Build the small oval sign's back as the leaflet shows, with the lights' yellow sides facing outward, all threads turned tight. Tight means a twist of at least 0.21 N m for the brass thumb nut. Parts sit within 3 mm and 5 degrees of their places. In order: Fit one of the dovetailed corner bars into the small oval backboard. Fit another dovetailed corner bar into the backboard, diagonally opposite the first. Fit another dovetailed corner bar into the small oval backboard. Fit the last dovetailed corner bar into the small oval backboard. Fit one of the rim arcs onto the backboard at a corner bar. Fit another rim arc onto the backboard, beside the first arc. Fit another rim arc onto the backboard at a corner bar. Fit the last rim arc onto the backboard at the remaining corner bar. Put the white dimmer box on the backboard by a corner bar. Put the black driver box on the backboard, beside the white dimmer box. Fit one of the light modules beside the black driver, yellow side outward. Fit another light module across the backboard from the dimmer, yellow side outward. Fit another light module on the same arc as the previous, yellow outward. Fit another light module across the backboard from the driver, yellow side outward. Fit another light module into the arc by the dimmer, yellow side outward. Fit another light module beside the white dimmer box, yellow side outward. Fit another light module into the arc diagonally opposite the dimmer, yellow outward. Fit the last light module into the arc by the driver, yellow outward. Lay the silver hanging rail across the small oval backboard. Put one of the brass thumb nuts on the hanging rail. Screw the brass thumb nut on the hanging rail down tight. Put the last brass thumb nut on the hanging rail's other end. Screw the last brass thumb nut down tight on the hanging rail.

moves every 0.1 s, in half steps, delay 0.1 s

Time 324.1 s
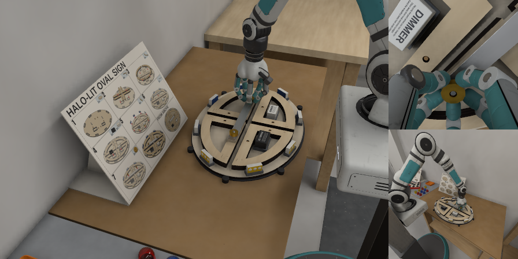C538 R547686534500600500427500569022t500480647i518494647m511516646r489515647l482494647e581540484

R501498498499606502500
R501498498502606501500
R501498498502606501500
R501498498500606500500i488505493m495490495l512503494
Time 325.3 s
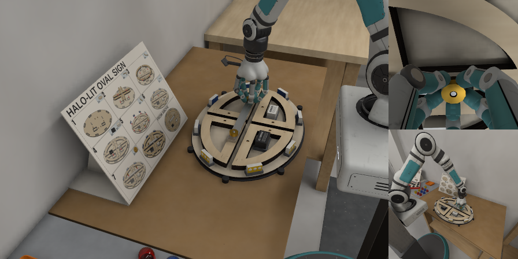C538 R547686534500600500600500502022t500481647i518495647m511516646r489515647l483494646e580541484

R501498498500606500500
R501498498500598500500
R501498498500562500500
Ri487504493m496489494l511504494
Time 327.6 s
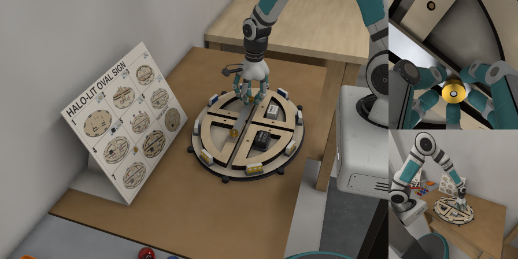C538 R547686534500600500537500593035t500475647i525492647m515521646r485520647l476492646e581540484

R501498498500396500500
R501498498500396500500
R503498500500396500500
R501498498500396500500
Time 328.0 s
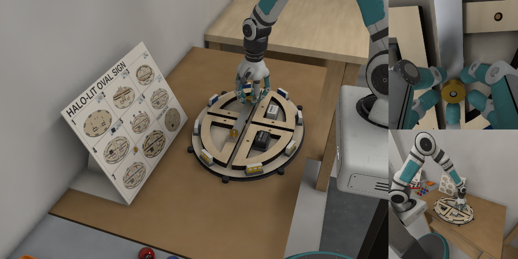C538 R547686534500600500461500592035t500475647i525492647m515521646r485520647l476492646e581540484

R501500498500394500500
R501500498500394500500
R503498500500396500500
R503498500500396500500
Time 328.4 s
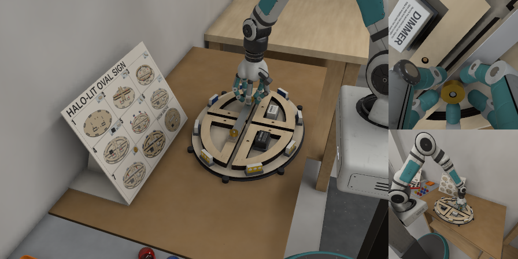C538 R547686534500600500407500538035t500475647i525492646m515521646r485520647l476492646e581540484

R501498498500396500500
R501498498500394500500
R501498498500394500500
R501498498500396500500
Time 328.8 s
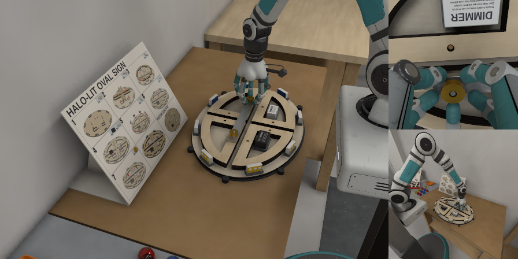C538 R547686534500600500408500461035t500475647i525492646m515521646r485520647l476492646e581541484

R501498498500396500500
R501498498500394500500
R501498498500394500500
R501498498500396500500
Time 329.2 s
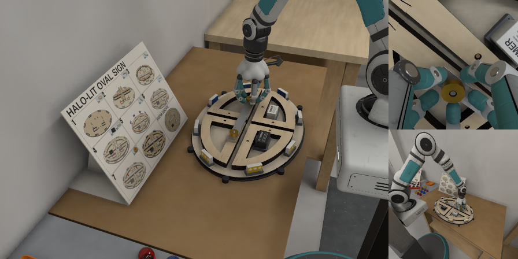C538 R547686534500600500462500407035t500475647i525492646m515521646r485520647l476492646e580541484

R503498500500396500500
R503498500500396500500
R501498498502422501500
R501498498502464501500
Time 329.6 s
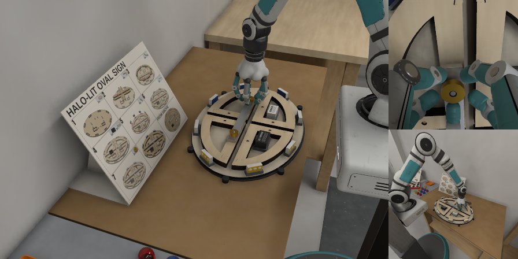C538 R547686534500600500531500405035t500475647i525492646m515521646r485520647l476492646e580541484

hold
hold
Rt500503500i498500500m499499500r501498500l501501500
Rt500505500i495501500m497496500r503496500l504501500
R501498498500502500500t500505500r503496500
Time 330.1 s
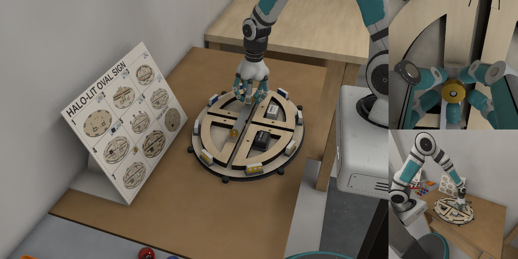C538 R547686534500600500535500406031t500477647i523492647m514520646r486519647l476492646e580540484

R501498498500504500500t500505500i495502500m497496500r503496500l504501500
R501498498500516500500t500505500i495502500m497496500r503495500l504502500
R503498497500534500500i495502500m497496500r503495500l504502500
R503500497499566502500t500500499i500500499m500500499r501499499l505502500
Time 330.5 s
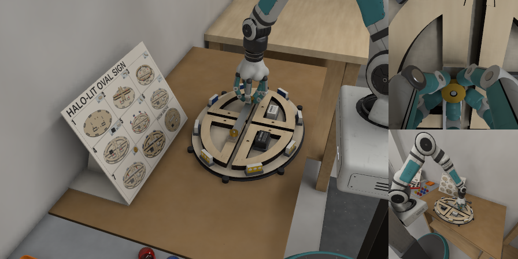C538 R547686534500600500522500402023t500481648i519494648m512517647r489516648l480494647e581540484

R501500498499592502500t500504498i496502498m497497498r503496497l503501498
R501500498500604500500t500508496i491504495m494493496r506492495l507502496
R504500498500606500500t500511495i486505493m491489494r508488493l511503493
R503498497500606500500t500511495m491490493
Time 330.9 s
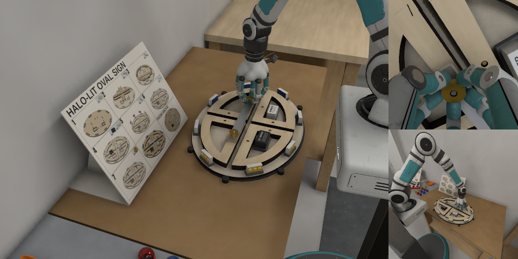C538 R547686534500600500451500413022t500481647i518494647m512516647r489515647l481494646e581540484

R503498497500606500500l511503494
R501498498500606500500t500510495
R501498498500606500500m493491494
R501498498500606500500
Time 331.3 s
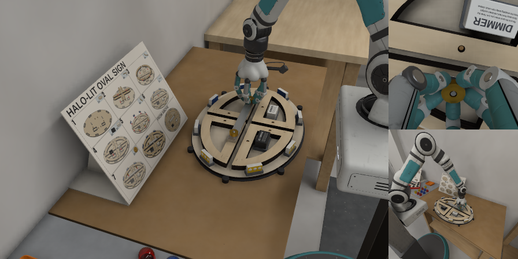C538 R547686534500600500404500473021t500482647i518494647m512515646r489515647l482494646e581540484

R501498498500606500500
R501498498500606500500
R501498498500606500500
R501498498500606500500
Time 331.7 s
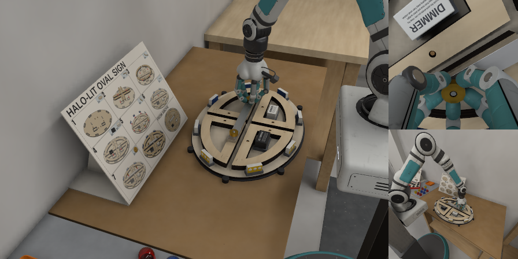C538 R547686534500600500413500550021t500482647i518494647m512515646r489515647l482494646e580541484

R501498498502606501500
R501498498502606501500
R501498498499606502500
R501498498499606502500
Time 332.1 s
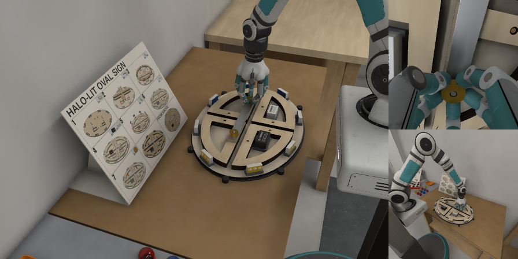C538 R547686534500600500474500597021t500482647i518494647m512515646r489515647l482494646e581541484

R501498498500608500500
R501498498500606500500
R501498498500606500500
R501498498500606500500i488502494m492491494l511504494
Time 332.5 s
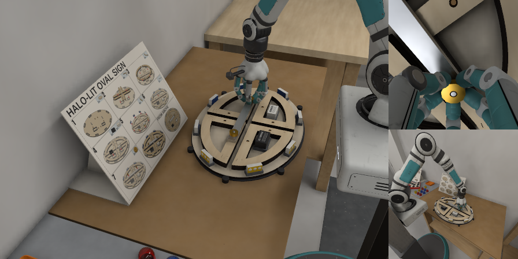C538 R547686534500600500551500586021t500482647i518494647m512515646r489515647l482494646e580541484

R501498498502606501500
R501498498502606501500
R501498498500606500500
R501498498500606500500
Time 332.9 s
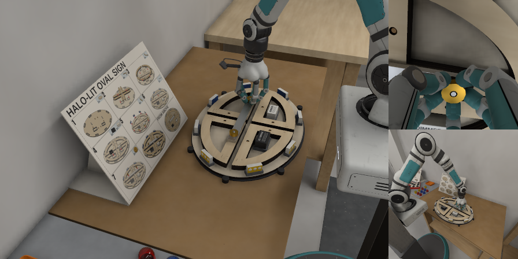C538 R547686534500600500597500525021t500482647i518494647m512515646r489515647l482494646e580541484

R501498498500606500500
R501498498500606500500
R501498498500606500500
R501498498500588500500
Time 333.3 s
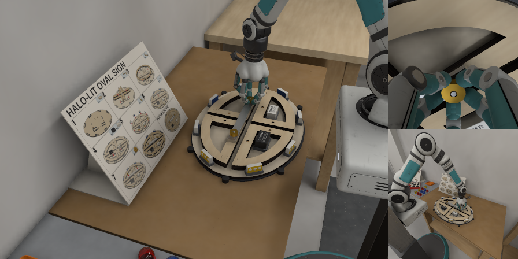C538 R547686534500600500586500449021t500482647i518494647m512515646r489515647l482494646e580541484

R501498498500546500500
hold
hold
Rt500508496i490502495m493493495r506490494l509503495
R503498497500498500500t500503498i496501498m497497498r503496498l503501498
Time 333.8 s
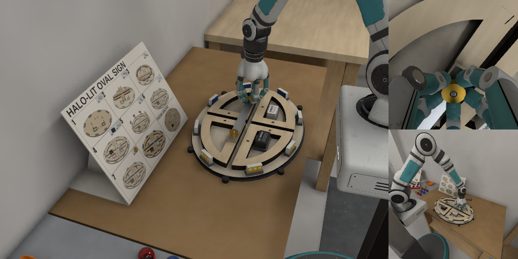C538 R547686534500600500574500432021t500482647i518494647m512516646r489515647l482494646e580541484

R503498497500494500500t500499500i501500500m501500500r500501500l499500500
R501498498500482500500
R501498498500448500500m500501500r499501500l499500500
R503500500500414500500t500499500i500499500m500501500
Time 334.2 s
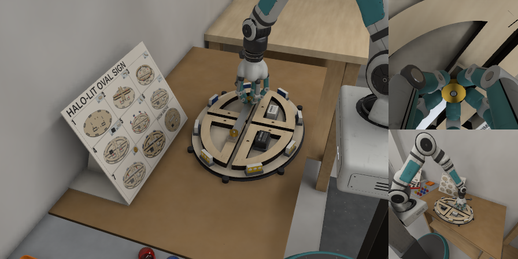C538 R547686534500600500585499447025t500480647i520494647m513517647r488516647l480494646e580541484

R503500500500398500500t500497500i502498500m501502500r499502500l497499500
R501498498500396500500t500493499i505497499m503504500r497506499l495498500
R501498498500396500500t500494499i504499499
R501498498500396500500t500497500m501502500r498503500l498499501
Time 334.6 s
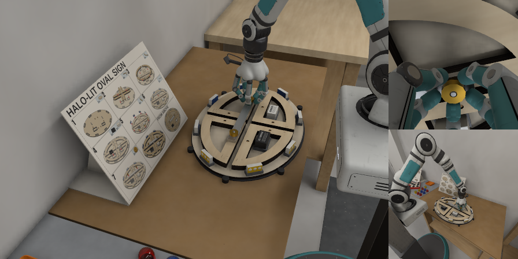C538 R547686534501600500598499521034t500474647i523492646m515520647r486520647l476492646e580541484

R501498498500394500500i501500500
R501498498499394502500t500501500r500499500
R504498498499396502500
R503498500500396500500
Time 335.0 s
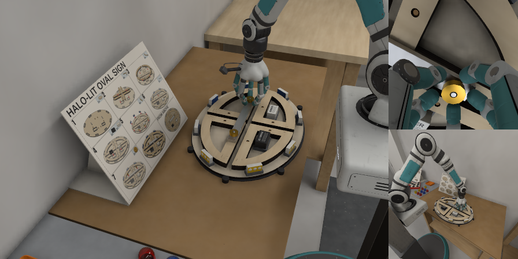C538 R547686534500600500554500584035t500474647i524492646m515520647r485521647l476492647e580541484

R501498498500396500500
R501498498500396500500l500500499
R501498498500394500500
R503498500500394500500
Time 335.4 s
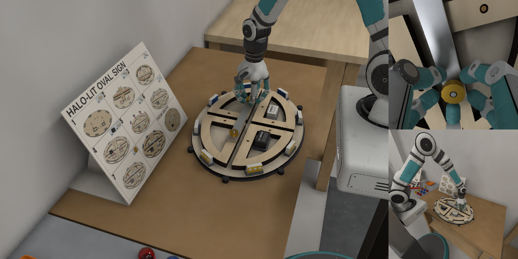C538 R547686534500600500479500598035t500474647i524492646m515520647r485521647l476492646e580541484

R501498498500396500500
R501498498500396500500
R501498498500396500500
R503498500500396500500
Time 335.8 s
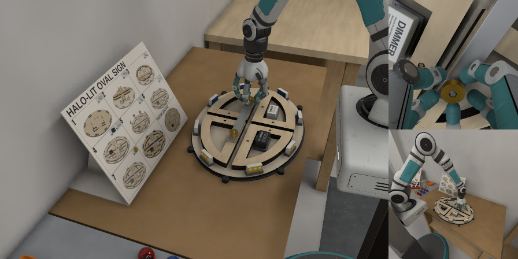C538 R547686534500600500417500555035t500474647i524492646m515520647r485521647l476492646e580541484

R503498500500394500500
R501498498500394500500
R501498498500396500500
R501498498500396500500
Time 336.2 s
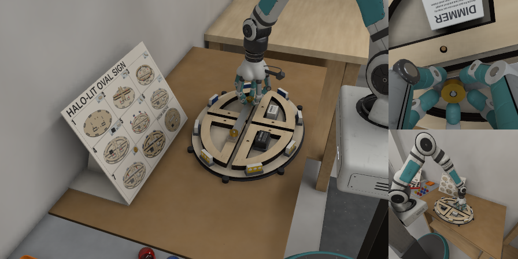C538 R547686534500600500402500480035t500474647i524492646m515520647r485521647l476492646e580541484

R501500498500396500500
R501500498500396500500
R501498498500394500500
R501498498500394500500
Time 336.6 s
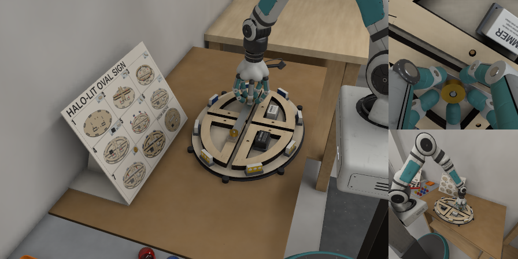C538 R547686534500600500445500417035t500474647i524492646m515520647r485521647l476492646e580541485

R501498498500396500500
R504498498500396500500
R503498500500396500500
R501498498500422500500
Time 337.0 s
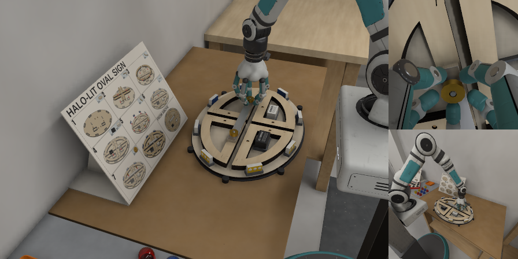C538 R547686534501600500519500402035t500474647i524492646m515520647r485521647l476492646e580541484

R501498498500464500500
hold
hold
Rt500502500i499500500m499498500r501498500l501501500
Rt500505500i496501500m497496500r503496500l504501500
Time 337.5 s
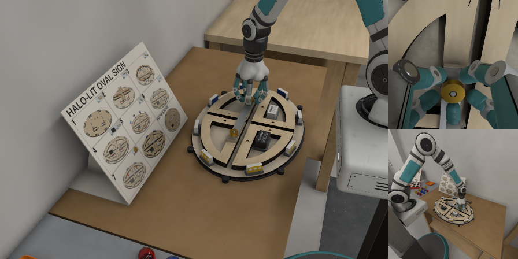C538 R547686534501600500535499406034t500475647i524492646m515520647r485520647l476492646e580541484

Rm497496500r503496500
R501498498502504501500t500505500i496501500m497496500r503496500l504501500
R501498498502518501500t500505500i496501500m497496500r503495500l504502500
R501498498500536500500t500505500i496502500m497495500r503495500l504502500
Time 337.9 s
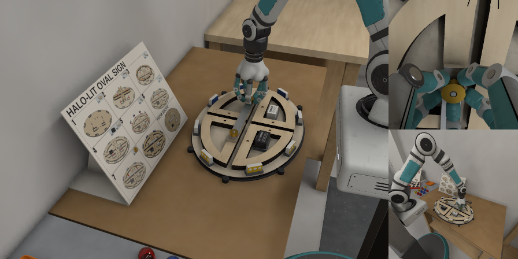C538 R547686534500600500529500404024t500480647i520493647m512516647r488516647l480493647e580541484

R501498498499564502500t500501500i500501500m499499499r501498499l501500500
R501500498499590502500t500504497i495502497m495495496r504495496l505501497
R503500497500604500500t500507496i491504495m492491494r506491494l509502495
R501500498500606500500t500510495i488504494m490489493r508489493l512503494
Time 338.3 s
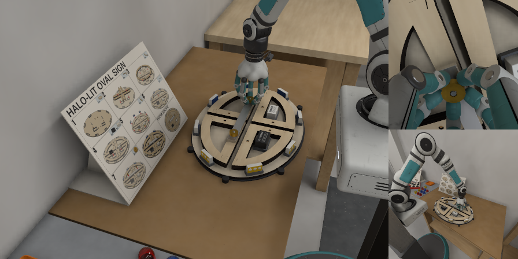C538 R547686534500600500469500405022t500481647i519493646m512515647r489515647l481494646e580541484

R501498498500606500500m491490493
R503498500500606500500
R501498498500606500500
R501498498500606500500
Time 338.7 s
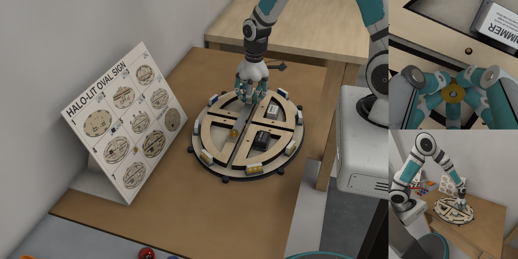C538 R547686534500600500411500455021t500481647i519494646m511514647r489515647l481494646e580541484

R501498498500606500500
R503498497500606500500
R503498497500606500500
R501498498500606500500
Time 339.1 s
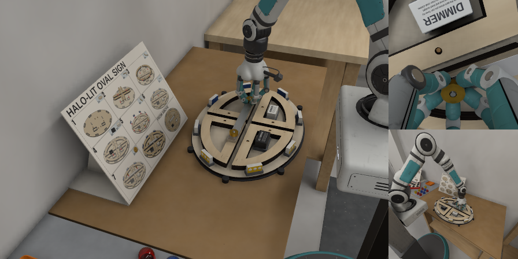C538 R547686534500600500405500531021t500481647i518494646m511514647r489515647l481494646e580541484

R501498498500606500500
R503498497500606500500
R503498497502606501500m491491493l512501494
R503498497502606501500
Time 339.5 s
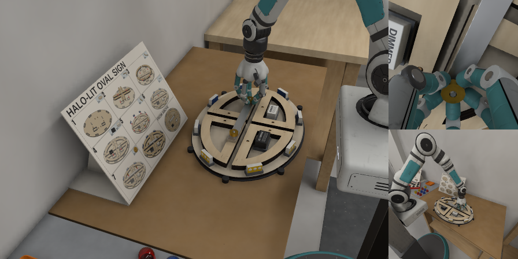C538 R547686534500600500455500590021t500481647i519494646m511515647r489515647l481494646e580541484

R501498498499606502500
R501498498499606502500
R501498498500606500500
R501498498500606500500
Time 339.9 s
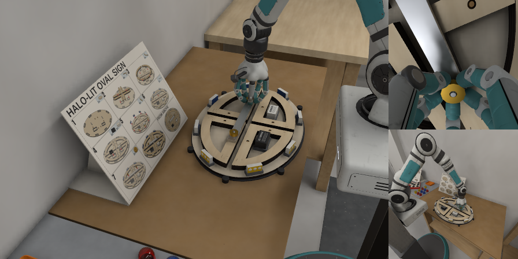C538 R547686534500600500532500595021t500482647i519494646m511515647r489515647l482494646e580541485

R501498498500606500500
R501498498502606501500
R501498498502606501500i489502494l511502494
R501498498500606500500
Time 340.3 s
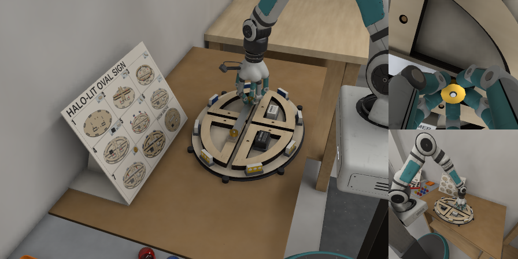C538 R547686534500600500590500544021t500482647i519494646m511515647r489515647l482494646e580541485

R501498498500606500500
R501498498500606500500
R501498498500606500500
R501498498500606500500
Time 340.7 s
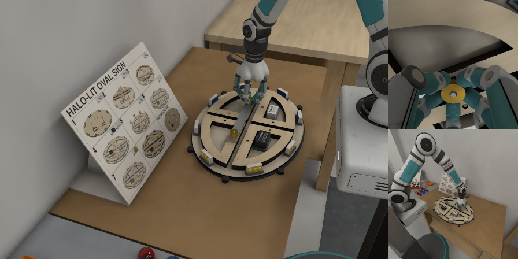C538 R547687534500600500594500467021t500481647i519494646m511515646r489515647l482494646e580541485

R501498498500588500500
R501498498500546500500
hold
hold
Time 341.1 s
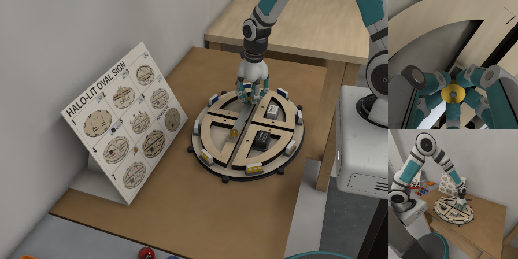C538 R547687534500600500574500433021t500481647i519494646m511515646r489515647l482494646e580541485

Rt500507496i491501496m493493495r507493495l509501496
R501498498500498500500t500503498i497501498m497497498r503497498l504501498
R501498498500494500500t500499500i501500500m500501500r499500500l499500500
R501498498500482500500
R501498498500448500500t500499500m500501500r500501500l499500500
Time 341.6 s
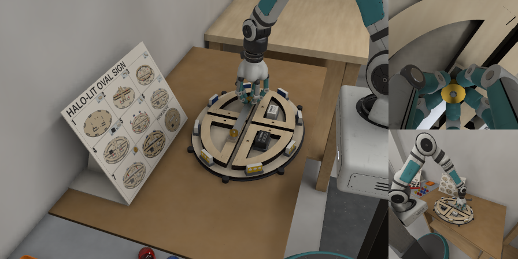C538 R547686534500600500576500435023t500480647i520494646m512516647r488516647l481494646e580541485

R501498498500416500500t500499500i500499500m501500500r500501500l499500500
R501498498500400500500t500498500i502499500m502501500r499503500l497499500
R503498500502396501500t500495499i505498500m504504499r498505499l495498500
R503498500502396501500m504504499l496499500
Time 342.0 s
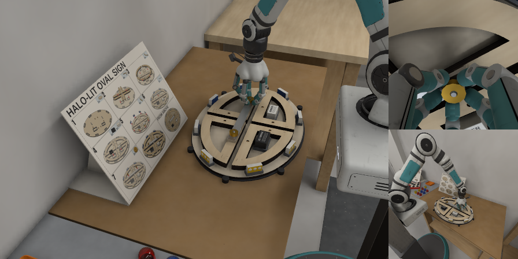C538 R547686534501600500600499492027t500478647i521493646m513518647r487517647l479493646e580541485

R503498500500396500500t500497500i502499501m502503500
R501498498500396500500r499501500
R501498498500396500500
R501498498500396500500
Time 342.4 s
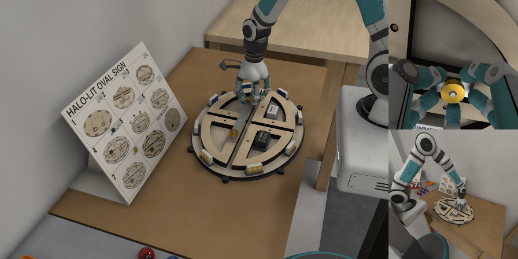C538 R547686534500600500577500564036t500474647i524492647m516521647r485521646l476492646e580541484

R501498498500396500500
R501500498500396500500
R503498500500396500500
R503498500500396500500
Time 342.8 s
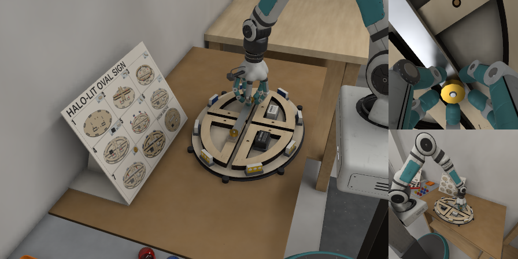C538 R547687534500600500510500600035t500474647i524492647m515521647r485521646l476492646e580541485

R501498498500396500500
R501498498500396500500
R501498498500396500500
R501498498500396500500
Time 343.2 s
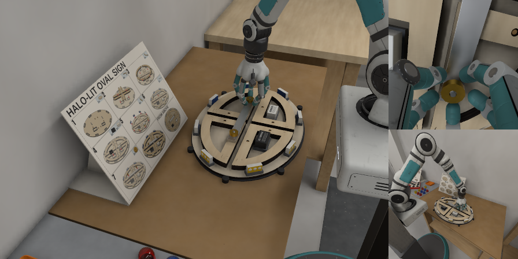C538 R547686534500600500437500578035t500474647i524492647m515521647r485521646l476492646e580541485

R501498498500396500500
R501498498500396500500
R503498500500398500500
R503500500500398500500
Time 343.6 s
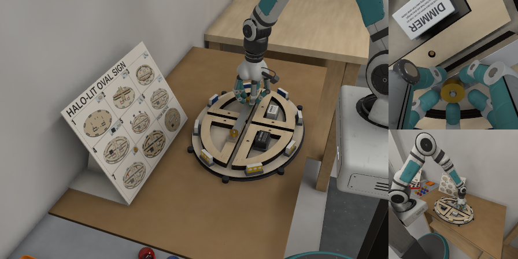C538 R547686534500600500401500512035t500474647i524492647m515521647r485521646l476492646e580541485

R501500498500396500500
R501498498500396500500
R503498497500398500500
R503498497500430500500
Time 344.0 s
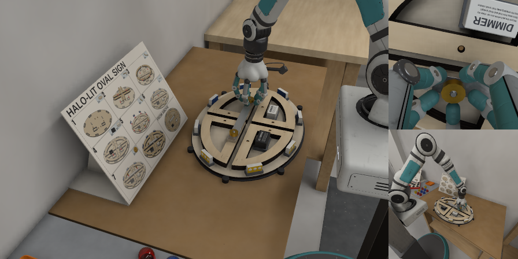C538 R547687534500600499421500439035t500474647i524492647m515521647r485521646l476492646e580541485

R501498498502472501500
hold
hold
Rt500501500i498501499m499499500
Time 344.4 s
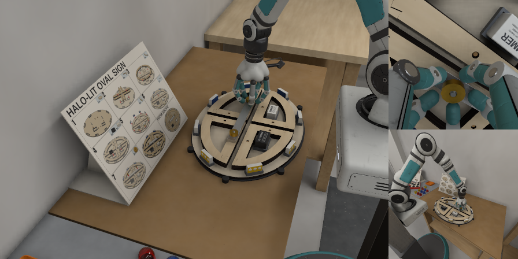C538 R547687534500600500436500423035t500474647i524492647m515521647r485521646l476492646e580541485

Rt500505500i495502499m497496500r503497500l504501500
R503498500500502500500t500505500i494502500
R503498500500504500500t500505500m497495500r503496500l504501500
R501498498500516500500t500505500i495502500m497495500r503496500l504501500
R501498498500534500500t500505500i500500499m497495500r503496500l504501500
